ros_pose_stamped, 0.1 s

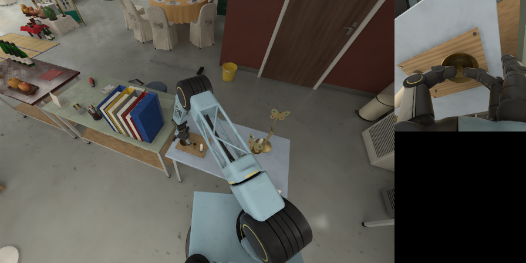R 680 363 66, 6 -5 -100, 69 72 0, 12, tips 0 -20 158, 30 98 175, 0 16 160, -30 100 174. Base. Camera 13 210 1133, 59 4 -81, 7 -100 0
pose: {position: {x: 0.6804, y: 0.3631, z: 0.0660}, orientation: {x: 0.374, y: 0.927, z: -0.013, w: 0.038}}
gripper: {position: 0.0125}
thumb: {thumb_x: 0.0000, thumb_y: -0.0198, thumb_z: 0.1582}
index: {index_x: 0.0303, index_y: 0.0981, index_z: 0.1747}
middle: {middle_x: 0.0000, middle_y: 0.0160, middle_z: 0.1603}
ring: {ring_x: -0.0303, ring_y: 0.0996, ring_z: 0.1743}
base: {forward: 0.0000, left: 0.0000, turn_left: 0.000}

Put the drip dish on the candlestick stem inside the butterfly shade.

pose: {position: {x: 0.6900, y: 0.3443, z: 0.0850}, orientation: {x: 0.359, y: 0.932, z: -0.014, w: 0.034}}
gripper: {position: 0.0000}
thumb: {thumb_x: 0.0000, thumb_y: -0.0131, thumb_z: 0.1547}
index: {index_x: 0.0303, index_y: 0.0946, index_z: 0.1766}
middle: {middle_x: 0.0000, middle_y: 0.0053, middle_z: 0.1549}
ring: {ring_x: -0.0303, ring_y: 0.0963, ring_z: 0.1758}
